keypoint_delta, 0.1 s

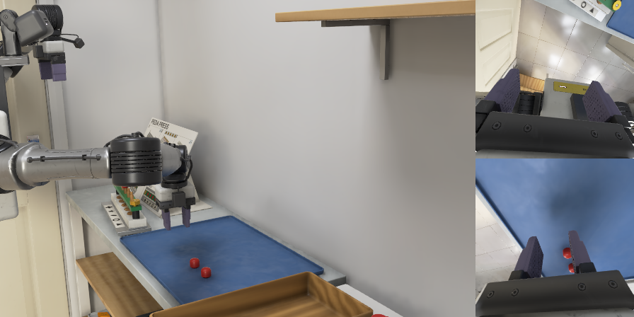R -178 500 1446, 0 100 1, 93 0 36, 41. L -562 128 1746, 0 100 0, 60 0 -80, 94. Base. Camera 596, -1 22 97, 100 3 0

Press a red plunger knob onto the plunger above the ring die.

R527521455501500500501500500 L500500500
